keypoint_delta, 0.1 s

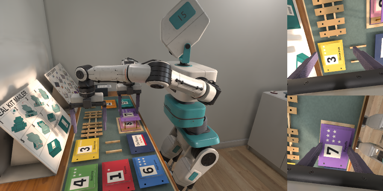R -70 421 862, 0 100 0, 97 0 24, 84. L -231 414 665, 0 100 0, 97 0 24, 117. Base. Camera 505, 1 35 94, 100 -3 0

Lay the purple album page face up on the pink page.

R501504498504500501493500499 L500500500500500500500500500 B500500500
